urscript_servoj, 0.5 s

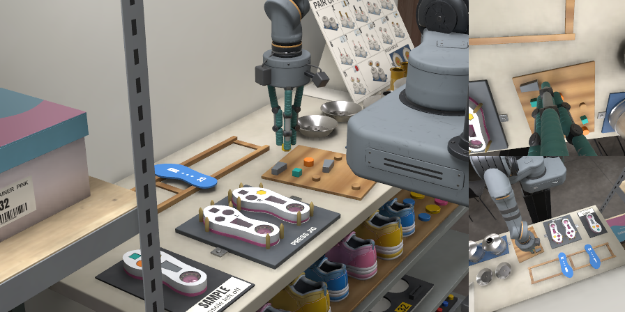R joints 68 -65 49 108 -7 26 -49, 478 -167 68, 0 0 -100, 63 -78 0, 17. Torso joints 877. Camera -386 1154 740, 55 -73 -41, -80 -60 -2
servoj([1.1893, -1.1336, 0.8600, 1.8891, -0.1232, 0.4592, -0.8466])
rq_move(221)
set_torso([0.877])

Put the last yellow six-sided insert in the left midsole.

servoj([1.1029, -1.3743, 0.7922, 2.0021, -0.1072, 0.4127, -0.2411])
rq_move(230)
set_torso([0.875])
